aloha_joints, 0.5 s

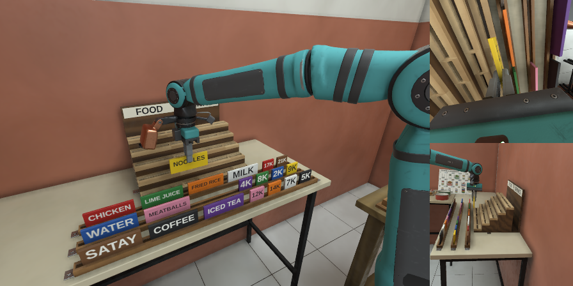R joints -44 5 97 0 79 -63, 522 446 124, 0 0 -100, -96 -29 0, 7. Base. Camera -137 458 463, 91 -15 -40, -17 -99 -2
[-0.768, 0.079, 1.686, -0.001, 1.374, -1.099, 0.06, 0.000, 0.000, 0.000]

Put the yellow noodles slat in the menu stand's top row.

[-0.761, 0.303, 1.298, -0.002, 1.533, -1.107, 0.00, 0.000, 0.000, 0.000]
